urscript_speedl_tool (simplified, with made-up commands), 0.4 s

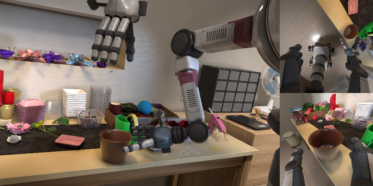R 16 331 773, -92 34 19, 20 0 98, 126, tips 0 -75 145, 23 74 147, 0 74 147, -23 74 147. L -48 29 579, 0 100 0, 34 0 94, 126, tips 0 76 145, 23 -74 147, 0 -74 147, -23 -74 147. Camera 413, 3 20 98, 99 -14 0

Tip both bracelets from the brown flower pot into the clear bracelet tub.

right: speedl(in_tool([-0.003, 0.002, 0.113, 0.00, 0.00, 0.00]), a=5)
right: rq_move(9)
right: set_thumb([0.000, 0.012, 0.000])
right: set_index([0.000, -0.012, 0.000])
right: set_middle([0.000, -0.012, 0.000])
right: set_ring([0.000, -0.012, 0.000])
left: speedl(in_tool([0.000, 0.000, 0.000, 0.00, 0.00, 0.00]), a=5)
left: rq_move(0)
left: set_thumb([0.000, 0.000, 0.000])
left: set_index([0.000, 0.000, 0.000])
left: set_middle([0.000, 0.000, 0.000])
left: set_ring([0.000, 0.000, 0.000])
